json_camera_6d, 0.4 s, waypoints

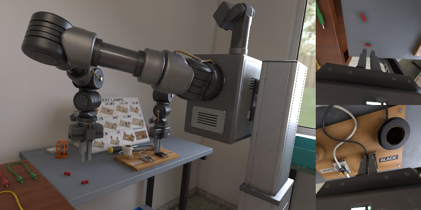R -3 231 1098, -11 98 14, 68 -3 73, 4. L -263 190 772, -9 99 13, 79 -1 61, 12. Base. Camera 403, 9 -99 -12
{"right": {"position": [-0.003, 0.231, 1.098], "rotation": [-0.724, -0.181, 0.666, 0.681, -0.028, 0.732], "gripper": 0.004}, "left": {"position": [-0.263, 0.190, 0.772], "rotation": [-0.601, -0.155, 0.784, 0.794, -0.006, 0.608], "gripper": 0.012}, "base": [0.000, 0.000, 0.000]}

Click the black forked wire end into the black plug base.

{"right": {"position": [-0.003, 0.240, 1.099], "rotation": [-0.723, -0.181, 0.666, 0.681, -0.027, 0.732], "gripper": 0.000}, "left": {"position": [-0.263, 0.190, 0.772], "rotation": [-0.601, -0.155, 0.784, 0.794, -0.007, 0.608], "gripper": 0.012}, "base": [0.000, 0.000, 0.000]}
